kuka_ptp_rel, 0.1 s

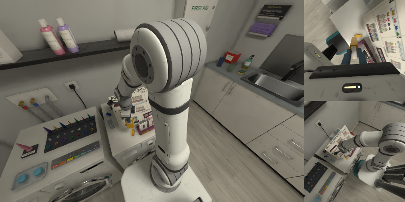R joints -10 6 134 2 40 -56, 400 69 236, 0 3 -100, 90 -44 -1, 21. Torso joints 604. Base. Camera -5 113 787, 62 -32 -71, -46 -89 0

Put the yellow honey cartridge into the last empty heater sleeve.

PTP_REL {A1 2.96, A2 0.13, A3 -0.38, A4 -0.56, A5 0.36, A6 -8.25}
GRIP(0.3)
